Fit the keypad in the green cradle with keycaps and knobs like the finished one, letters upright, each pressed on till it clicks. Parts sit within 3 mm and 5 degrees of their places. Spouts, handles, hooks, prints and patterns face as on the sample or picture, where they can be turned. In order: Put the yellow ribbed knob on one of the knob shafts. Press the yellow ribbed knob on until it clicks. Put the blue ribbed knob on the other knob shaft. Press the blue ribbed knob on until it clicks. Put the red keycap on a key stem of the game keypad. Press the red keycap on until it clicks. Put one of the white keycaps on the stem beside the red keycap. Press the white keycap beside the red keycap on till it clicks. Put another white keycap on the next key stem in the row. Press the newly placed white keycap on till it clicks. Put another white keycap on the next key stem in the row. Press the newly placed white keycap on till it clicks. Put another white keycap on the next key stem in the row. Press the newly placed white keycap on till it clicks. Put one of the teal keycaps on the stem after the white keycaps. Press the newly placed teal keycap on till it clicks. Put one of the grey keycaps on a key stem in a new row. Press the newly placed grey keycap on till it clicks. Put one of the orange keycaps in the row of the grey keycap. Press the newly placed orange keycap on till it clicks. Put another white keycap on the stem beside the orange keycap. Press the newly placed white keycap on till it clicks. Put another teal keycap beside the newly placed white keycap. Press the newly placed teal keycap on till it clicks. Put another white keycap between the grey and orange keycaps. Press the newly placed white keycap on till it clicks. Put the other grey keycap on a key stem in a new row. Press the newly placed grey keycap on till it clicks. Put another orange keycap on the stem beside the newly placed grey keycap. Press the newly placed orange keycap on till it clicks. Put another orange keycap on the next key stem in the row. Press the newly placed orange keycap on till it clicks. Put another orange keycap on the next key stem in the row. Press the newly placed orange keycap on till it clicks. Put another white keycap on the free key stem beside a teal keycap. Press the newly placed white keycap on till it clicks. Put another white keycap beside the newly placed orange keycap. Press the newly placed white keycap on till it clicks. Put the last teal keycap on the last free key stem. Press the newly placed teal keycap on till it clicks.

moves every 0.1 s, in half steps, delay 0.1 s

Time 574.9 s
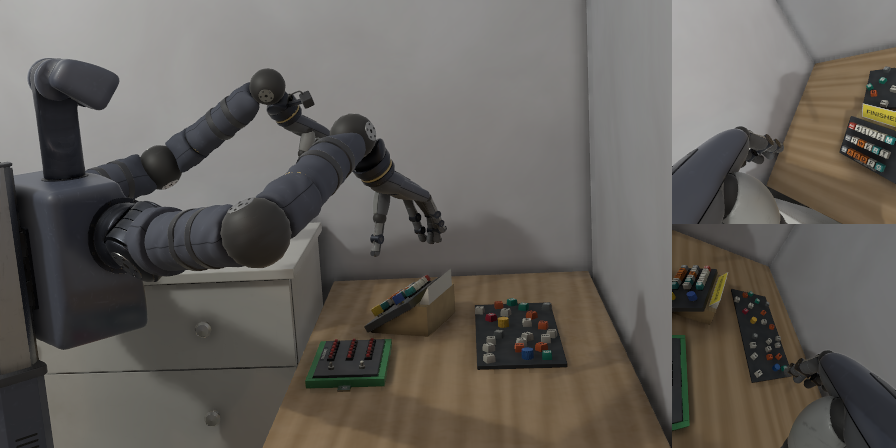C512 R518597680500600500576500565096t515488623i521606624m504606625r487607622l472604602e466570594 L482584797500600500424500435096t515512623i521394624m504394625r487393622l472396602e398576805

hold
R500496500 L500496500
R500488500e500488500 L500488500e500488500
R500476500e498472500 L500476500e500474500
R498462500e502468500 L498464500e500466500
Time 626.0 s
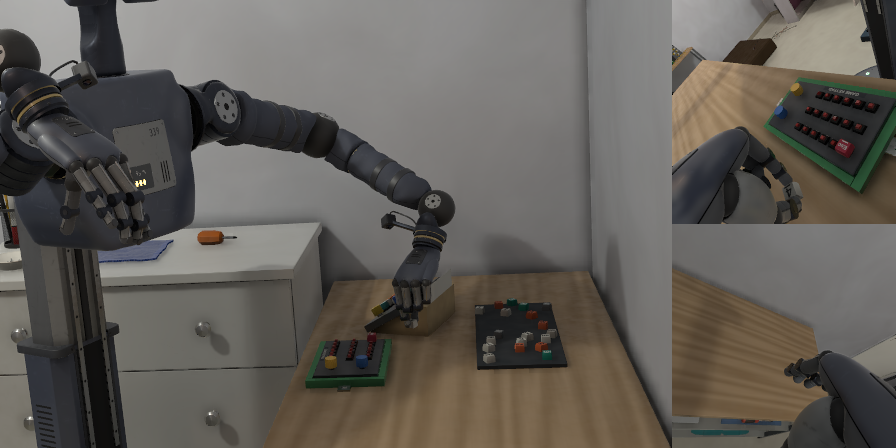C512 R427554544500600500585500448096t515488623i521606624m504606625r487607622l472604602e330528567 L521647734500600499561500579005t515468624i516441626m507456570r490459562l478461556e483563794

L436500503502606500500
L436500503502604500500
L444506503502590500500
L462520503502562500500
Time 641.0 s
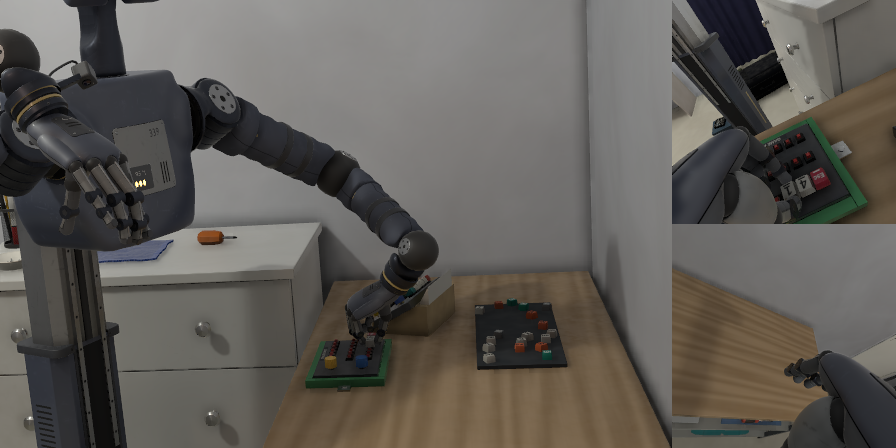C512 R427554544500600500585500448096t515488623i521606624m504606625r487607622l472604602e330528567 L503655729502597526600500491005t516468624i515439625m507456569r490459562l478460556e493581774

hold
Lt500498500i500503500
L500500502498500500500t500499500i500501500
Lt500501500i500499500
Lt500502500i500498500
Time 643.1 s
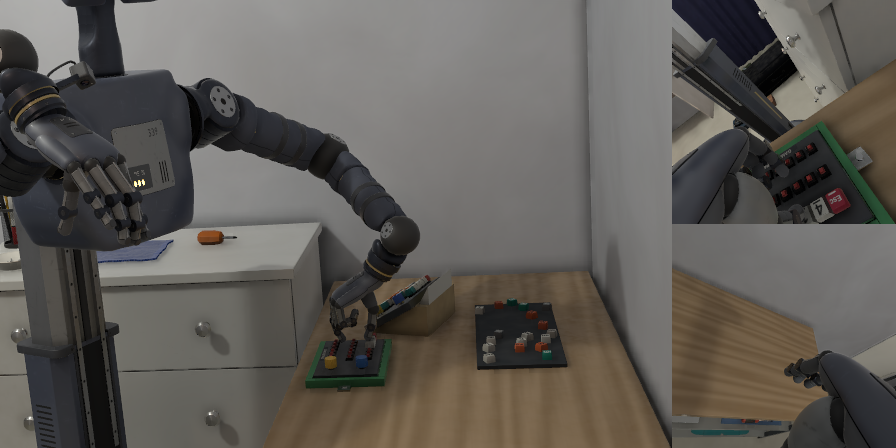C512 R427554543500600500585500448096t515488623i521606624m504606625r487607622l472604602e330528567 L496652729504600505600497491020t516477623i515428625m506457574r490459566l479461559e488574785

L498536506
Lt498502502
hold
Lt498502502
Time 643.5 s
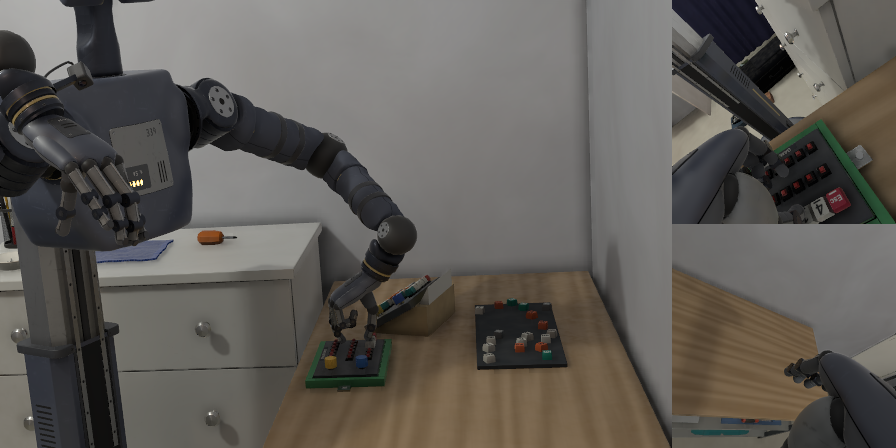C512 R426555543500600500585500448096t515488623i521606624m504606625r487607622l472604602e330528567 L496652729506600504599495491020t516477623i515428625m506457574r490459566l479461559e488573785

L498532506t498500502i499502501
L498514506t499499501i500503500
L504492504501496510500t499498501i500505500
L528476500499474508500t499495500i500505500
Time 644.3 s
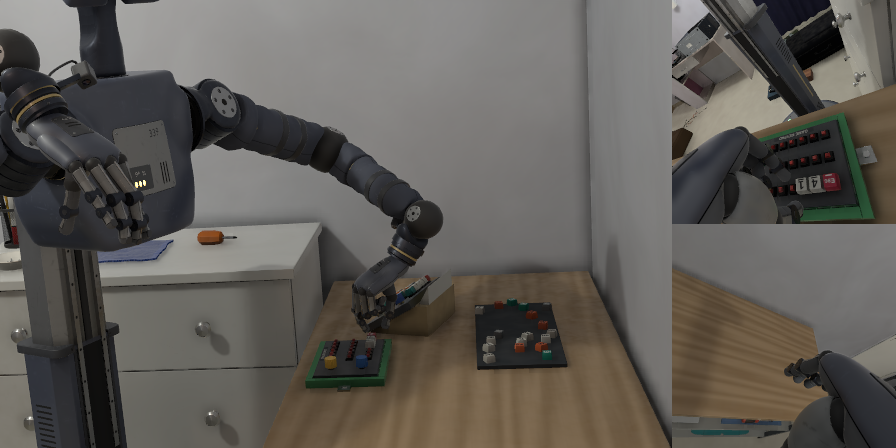C512 R427554544500600500585500448096t515488623i521606624m504606625r487607622l472604602e330528567 L511647728499600504590499545011t515472624i516435625m506457573r490459565l479461559e488570787

L605502493498396498500t500498500i500503500m500500499r500500499l500500499
L605502493498396498500m500500498r500500498l500500499e498490506
L603500493498396496500t500501500i500498500m500500501r500500501l500500501e499488506
L603500491498396496500m500500502
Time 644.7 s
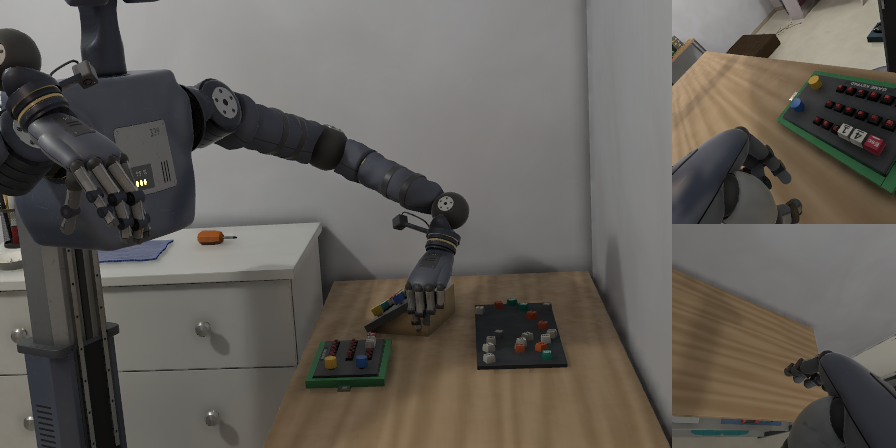C512 R427554544500600500585500448096t515488623i521606624m504606625r487607622l472604602e330528567 L534647726497600502532499595009t515471624i516437625m506457572r490460564l478461558e487568788

L601502490498396496500
L599508490501400494500
L591514490501408494500
L559526491500438496500
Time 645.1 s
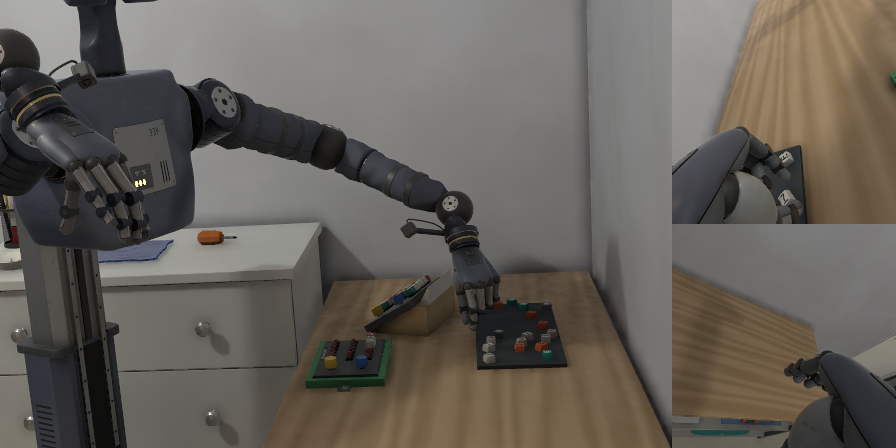C512 R427554544500600500585500448096t515488623i521606624m504606625r487607622l472604602e330528567 L553648725499600501467499594011t515472624i516435625m506457574r490460566l478461559e487569788

L527536494500470498500
L508526497
hold
hold
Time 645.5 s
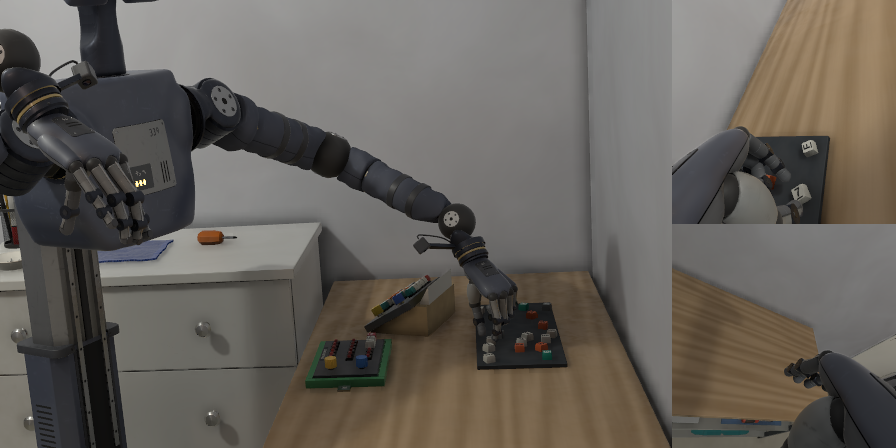C512 R427554544500600500585500448096t515488623i521606624m504606625r487607622l472604602e330528567 L559653724499600500448500585012t515472624i516435625m506457574r490460566l478461559e489573785

hold
hold
L498512500
L498522500
L498524498
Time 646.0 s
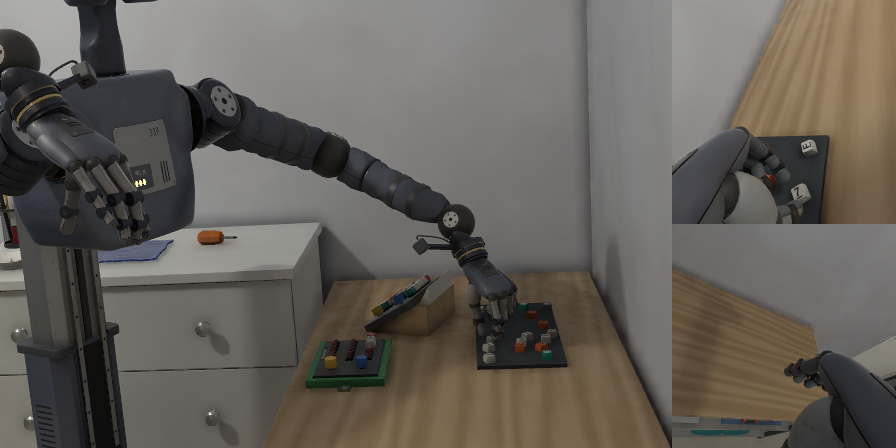C512 R427554544500600500585500448096t515488623i521606624m504606625r487607622l472604602e330528567 L559655724500600500448500585012t515472624i516435625m506457574r490460566l478461559e488574784

L500520500
L500512500
L500504500
hold
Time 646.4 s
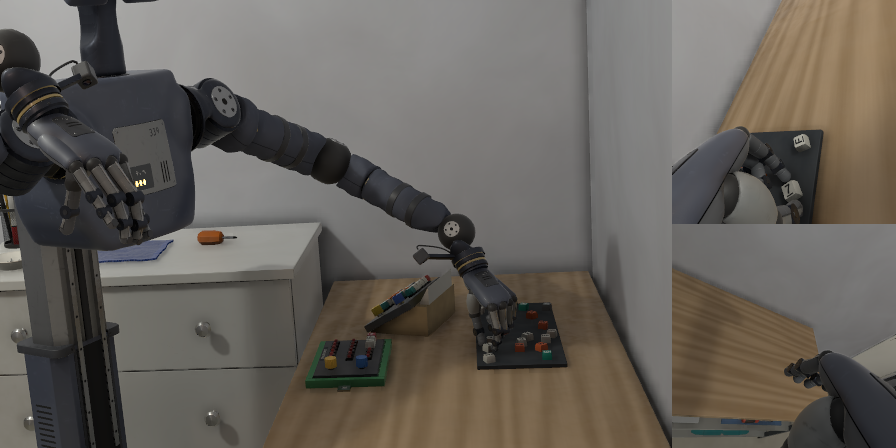C512 R427554544500600500585500448096t515488623i521606624m504606625r487607622l472604602e330528567 L559658723500600500448500585012t515472624i516435625m506457574r490460566l478461559e488576783

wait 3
Lt500496500i500504500
hold
Lt500496500i500504500
Lt500497500i500504500
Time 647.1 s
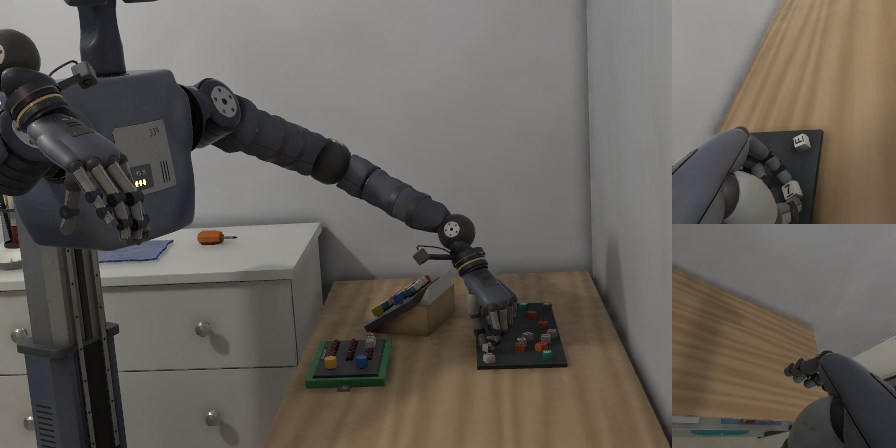C512 R427554544500600500585500448096t515488623i521606624m504606625r487607622l472604602e330528567 L559658723500600500448500585006t515468624i516439626m506457574r490460566l478461559e488576783

Lt500497500i500504500
Lt500498499i500503499r500500499
L500490500m500500498r500500498l501500498
L498470500t500495499i501504499m500500497r500500497
L486452501500494500500m500500497r500500497l501500498
L462444503500482500500m500500497l500499498
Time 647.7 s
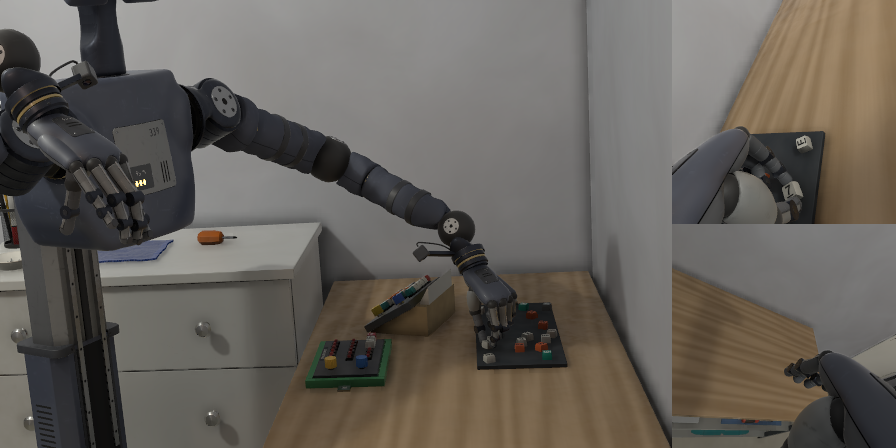C512 R427554544500600500585500448096t515488623i521606624m504606625r487607622l472604602e330528567 L558654723500600500448500585005t515468624i516440625m506456572r490460564l479461558e488571786

L440458503500472500500
L432480500500468500500
L430496498498468500500e475466530
L430500500498466502500e472482526
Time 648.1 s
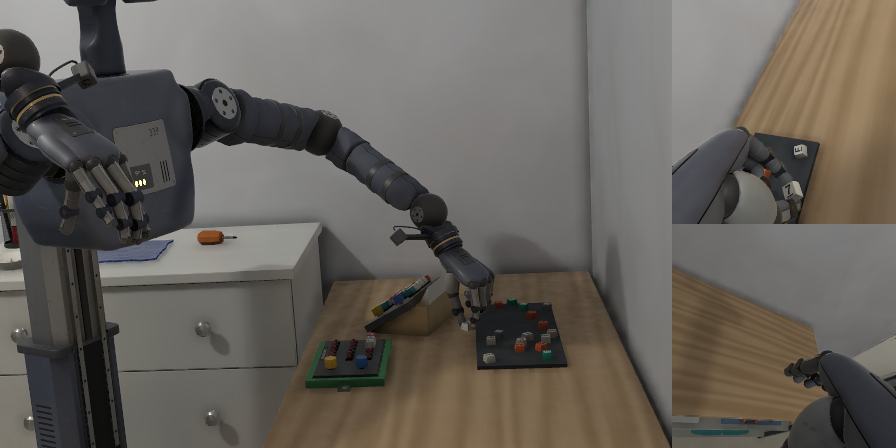C512 R427554544500600500585500448096t515488623i521606624m504606625r487607622l472604602e330528567 L546647724500600501432500573005t515467624i516440626m506456570r490460562l479460556e483559795

L428502502500464502500e470490524
L424500502500462500500
L413500503500456500500
L402500502500452500500
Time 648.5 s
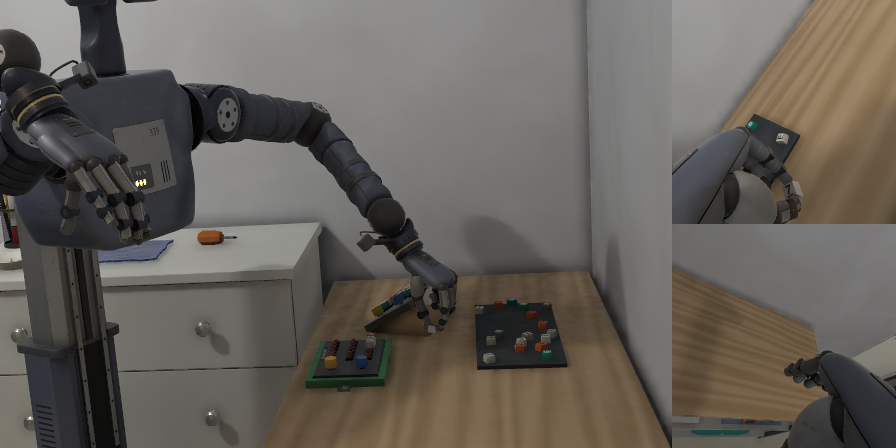C512 R427554544500600500585500448096t515488623i521606624m504606625r487607622l472604602e330528567 L529647724500600500415500552005t515467624i516440626m506456570r490460562l479460556e478556799

L398500501500448500500
L398500501500448500500
L418510501500460500500
L450524502500476500500
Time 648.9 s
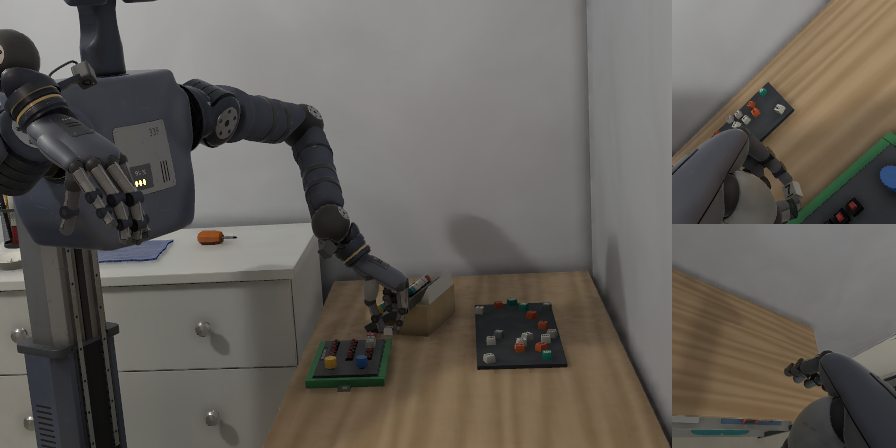C512 R427554544500600500585500448096t515488623i521606624m504606625r487607622l472604602e330528567 L507647725500600500402500518005t515467624i516440626m506456570r490460562l479460556e472563801

L476524502500488500500
L492514501
hold
L500502498502500502500
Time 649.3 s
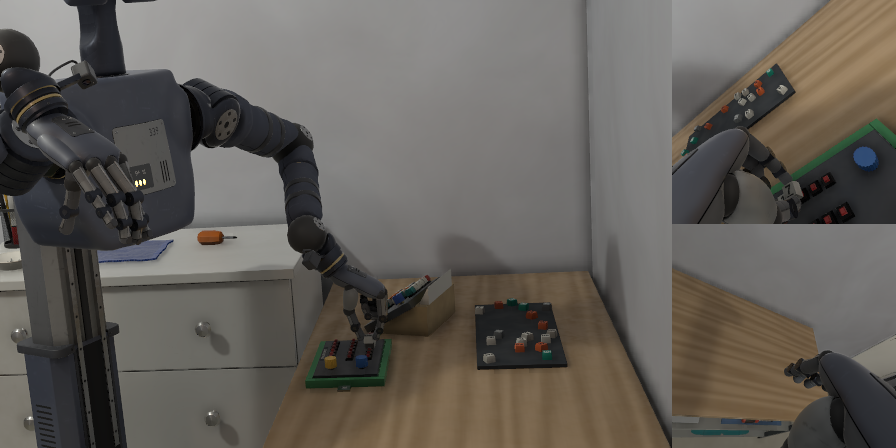C512 R427554544500600500585500448096t515488623i521606624m504606625r487607622l472604602e330528567 L503651725501600500400501509005t515467624i516440626m506456570r490460562l479460556e469568801

L500500498
L500500500500500500500
hold
Lt501496499r500499499
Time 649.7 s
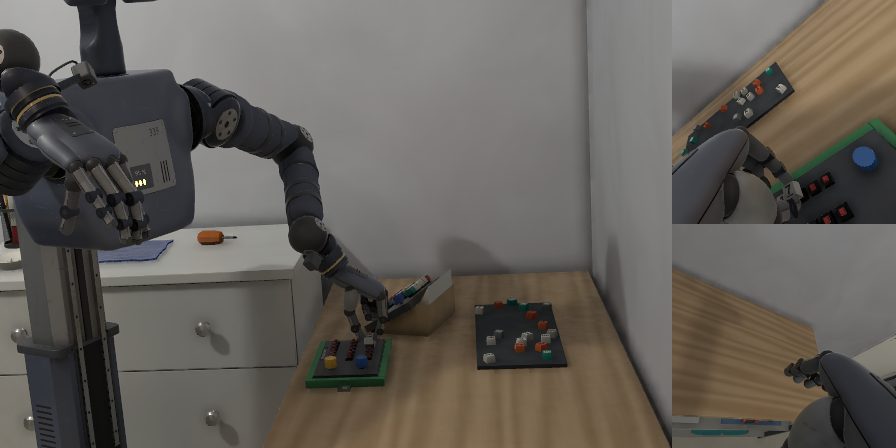C512 R427554544500600500585500448096t515488623i521606624m504606625r487607622l472604602e330528567 L502651725500600500400500509005t515467624i516440626m506456570r490460562l479460556e469569801

L502502500
L502508500500498500500
L500512500500496500500
L500514500
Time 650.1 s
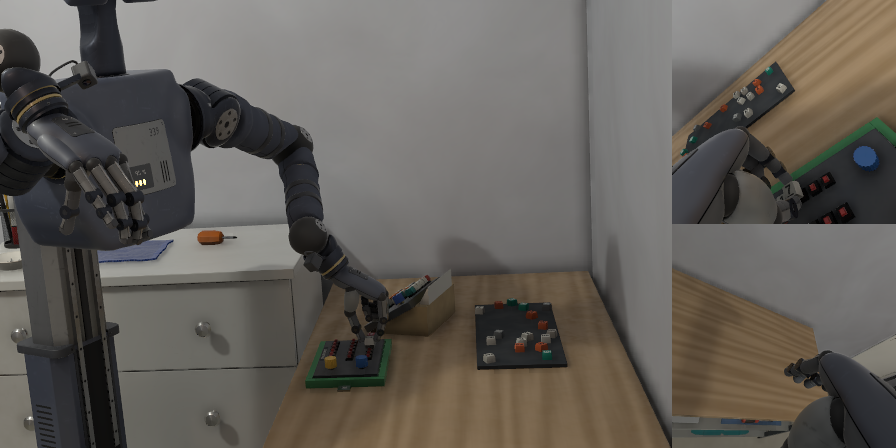C512 R427554544500600500585500448096t515488623i521606624m504606625r487607622l472604602e330528567 L503652725500600500400500508005t515467624i516440626m506456570r490459562l479460556e468571800

L500512502
L500510502
L500506500
hold
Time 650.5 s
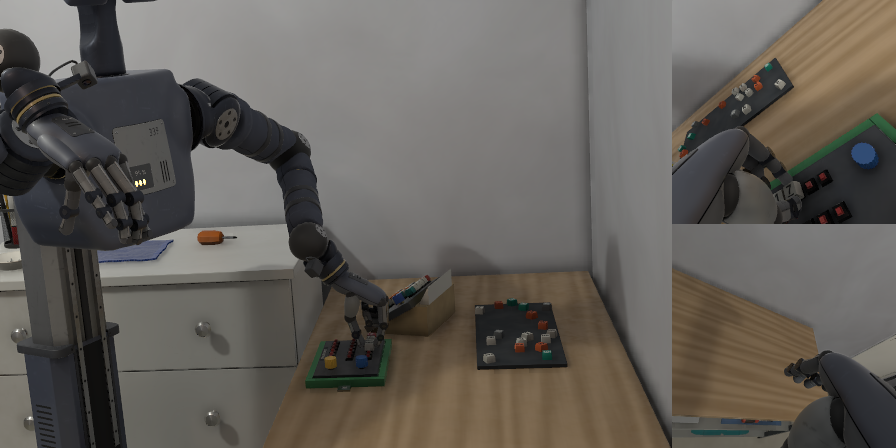C512 R427554544500600500585500448096t515488623i521606624m504606625r487607622l472604602e330528567 L503654725500600500400500508005t515468624i516440626m506456570r490459562l479460556e467572800

hold
Lt501497499i500502499
L500502502498500500500t500499500i500501500
Lt500501500i500499500
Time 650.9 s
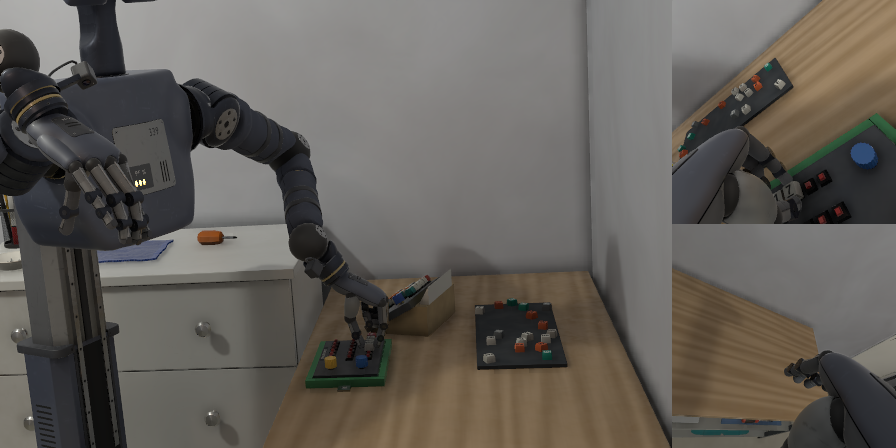C512 R427554544500600500585500448096t515488623i521606624m504606625r487607622l472604602e330528567 L503654725500600500400500508005t515468624i516440625m506456570r490459562l479460556e467572800

Lt500502500i500497500
L500500500t500503500i500496500
L500498500t500504500i500494500
L502490500t500508500i499491500m500500502r500500502l500500502
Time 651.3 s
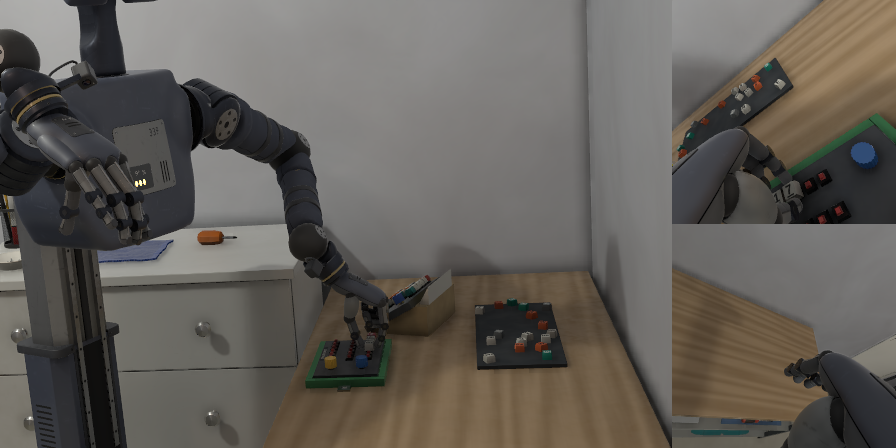C512 R427554544500600500585500448096t515488623i521606624m504606625r487607622l472604602e330528567 L503654725500600499400500508009t515471624i516437625m506456570r490459562l479460556e467572800

L504482500r500501503l500501502
L514480499498500502500m500500502r500501503l500501503
L528486500496500506500m500500502r500500502
L534496501494500505500m500500502r500500502
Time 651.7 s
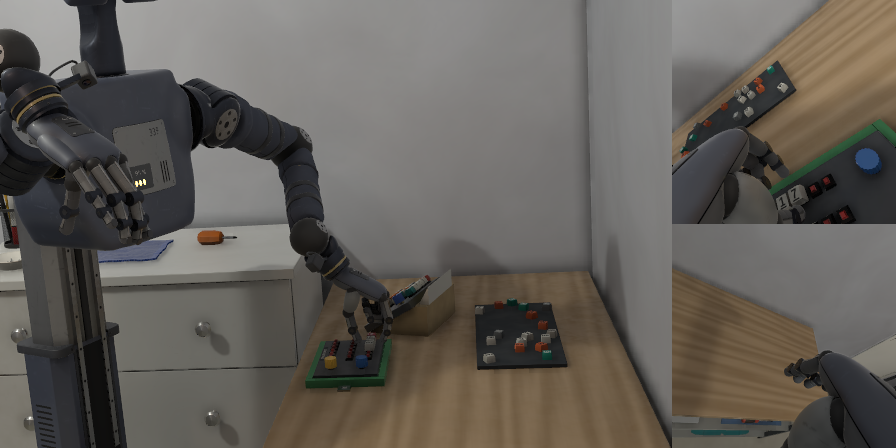C512 R427554544500600500585500448096t515488623i521606624m504606625r487607622l472604602e330528567 L505651725499600498400499508020t515478624i515429625m506456572r490460565l478461559e470567801

L530504501494500505500m500500502
L516510501
L504516500
L498520502
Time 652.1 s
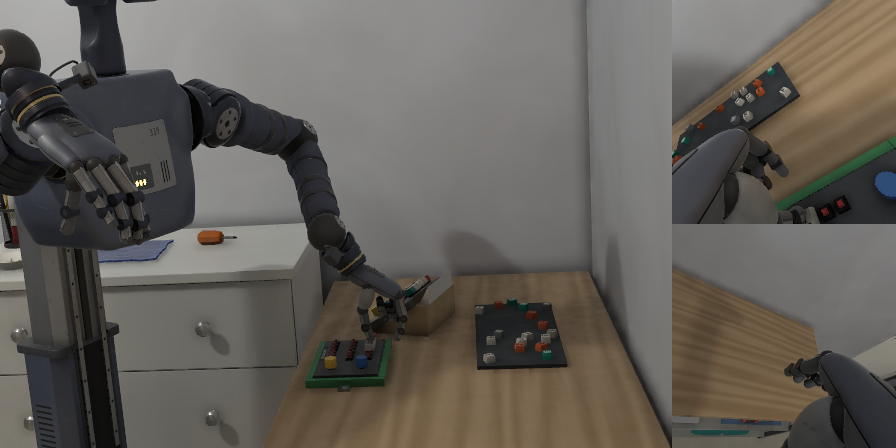C512 R427554544500600500585500448096t515488623i521606624m504606625r487607622l472604602e330528567 L510652725496600495400496508021t515478624i515428625m507457574r490460566l478461559e471567800

L496524506
L495532508
L497538510
L497538510
